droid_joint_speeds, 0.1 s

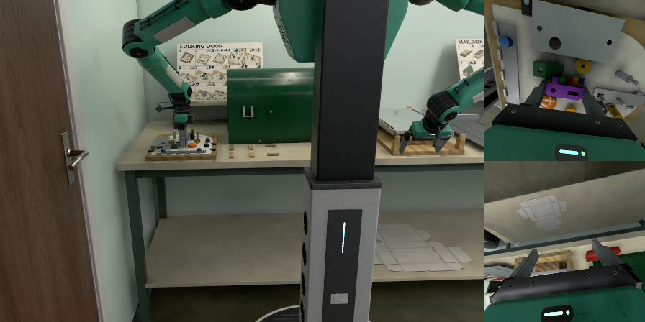R joints -17 75 -70 130 -41 -59 108, 200 -342 94, 59 0 -81, 0 100 0, 110. L joints 50 57 -86 73 76 -56 -70, 542 489 36, -1 0 -100, 100 0 -1, 70. Torso joints 901. Base. Camera -1178 272 532, 95 -1 -32, -2 -100 -1

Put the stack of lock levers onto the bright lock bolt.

[-0.01, 0.00, 0.00, 0.00, -0.01, 0.00, 0.01, 0.00, 0.10, 0.16, 0.04, 0.28, -0.03, -0.16, 0.10, 0.47, 0.001, 0.000, 0.000, 0.00]
